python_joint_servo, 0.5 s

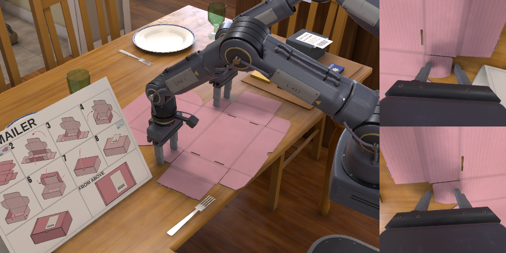R joints -9 73 2 58 -21 54 20, 613 -59 18, -1 8 -100, -5 100 8, 60. L joints 7 62 -6 66 -15 49 2, 597 266 14, 0 -6 -100, -5 100 -6, 59. Torso joints 513. Base. Camera -94 1161 941, 45 -66 -59, -82 -57 0
right.servo_j([-0.157, 1.270, 0.030, 1.005, -0.367, 0.951, 0.349])
right.gripper.move(0.060)
left.servo_j([0.122, 1.085, -0.104, 1.160, -0.258, 0.860, 0.042])
left.gripper.move(0.059)
torso.move(0.513)
base.move(0.000, 0.000, 0.000)

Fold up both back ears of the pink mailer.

right.servo_j([-0.152, 1.289, 0.027, 0.995, -0.368, 0.938, 0.346])
left.servo_j([0.134, 1.099, -0.095, 1.150, -0.252, 0.856, 0.030])
left.gripper.move(0.060)
torso.move(0.512)
